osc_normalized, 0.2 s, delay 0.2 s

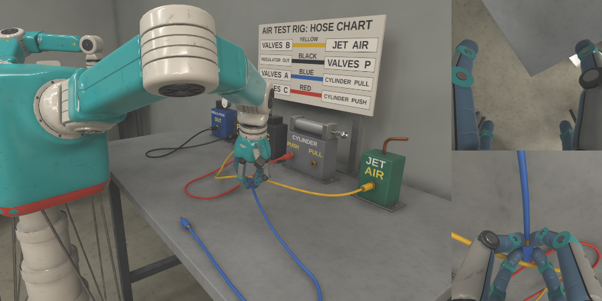R 327 -464 71, 13 13 -98, -6 99 12, 14, tips 0 -11 121, 12 0 121, 0 16 122, -15 0 122. L 369 326 171, 0 0 -100, 0 -100 0, 126, tips 0 73 123, 73 0 123, 0 -73 123, -73 0 123. Base. Camera -237 -903 385, 70 64 -31, 67 -74 -1

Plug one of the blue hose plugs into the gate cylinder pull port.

[0.227, 0.005, 0.010, -0.003, 0.001, -0.382, 1.00, 0.000, 0.000, 0.000, 0.000, 0.000, 0.000, 0.000, 0.000, 0.000, 0.000, 0.000, 0.000, 0.000, 0.000, 0.000, 0.000, 0.000, 0.000, -1.00, 0.000, 0.000, 0.000, 0.000, 0.000, 0.000, 0.000, 0.000, 0.000, 0.000, 0.000, 0.000, 0.000, 0.000, 0.000]
